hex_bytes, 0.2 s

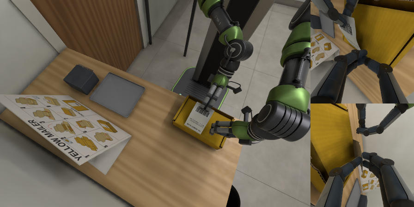R 177 539 222, -52 27 -81, -15 -96 -23, 0, tips 0 -8 145, 12 7 147, -12 5 147. L 197 553 130, -59 78 22, 73 63 -27, 0, tips 0 -2 141, 12 3 143, -12 1 143. Base. Camera 670, -4 91 41, 100 5 0

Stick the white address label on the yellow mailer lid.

800800800800800800FFB800800800800800800800800800800800800800800800FFF800800800800800800800800800800800800
